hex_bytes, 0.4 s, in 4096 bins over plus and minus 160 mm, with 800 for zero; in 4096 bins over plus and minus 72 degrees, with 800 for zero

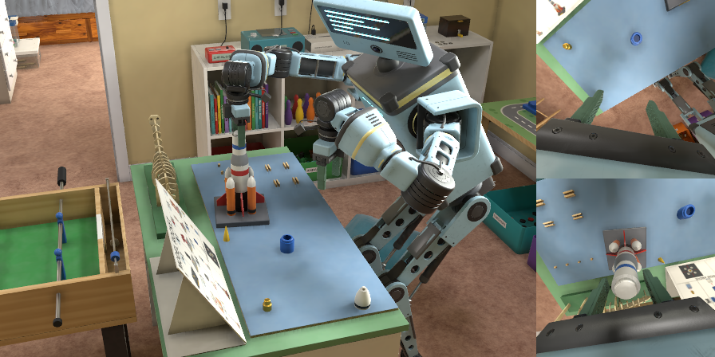R -91 816 1735, 0 100 0, 27 0 -96, 59. L 160 798 1448, 0 100 1, 51 -1 86, 75. Base. Camera 1096, 0 48 88, 100 0 0

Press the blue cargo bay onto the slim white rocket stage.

88D72358480080080075B800800800800800800515800800800
